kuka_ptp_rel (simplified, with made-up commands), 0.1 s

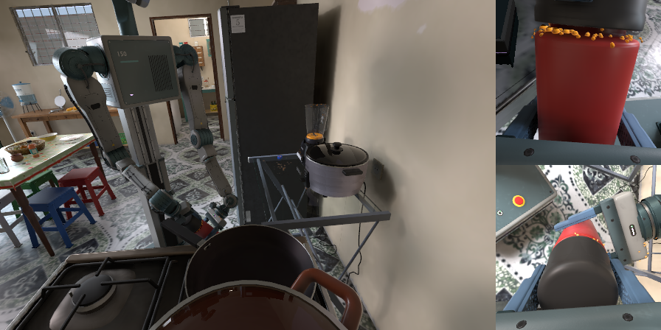R joints -8 -8 85 24 -78 24, 384 -68 756, 1 52 -85, 50 73 46, 73. L joints 15 -8 28 -132 69 -125, 382 -23 656, -23 -77 -59, -97 21 11, 74. Torso joints 939. Camera 1173 -497 1422, -63 65 -42, 74 67 -6

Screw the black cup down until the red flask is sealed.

R: PTP_REL {A1 0.02, A2 0.11, A3 -0.06, A4 0.23, A5 0.01, A6 9.73}
R: GRIP(63.0)
L: GRIP(63.8)
